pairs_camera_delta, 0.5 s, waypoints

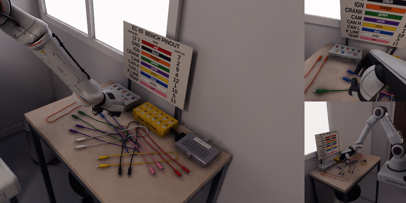R -225 44 1182, -34 52 78, 78 -31 54, 6, tips 24 47 155, 25 87 157, 9 62 105, -14 57 94, -30 56 85. Base. Camera 778, 6 -82 -57

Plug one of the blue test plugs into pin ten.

position x=-2 y=+39 z=+29 rotation rx=+0.3 ry=+0.4 rz=+0.3 grip=-1 thumb thumb_x=+0 thumb_y=+0 thumb_z=+0 index index_x=+0 index_y=+0 index_z=+0 middle middle_x=+0 middle_y=+0 middle_z=+0 ring ring_x=+0 ring_y=+0 ring_z=+0 little little_x=+1 little_y=+0 little_z=+0
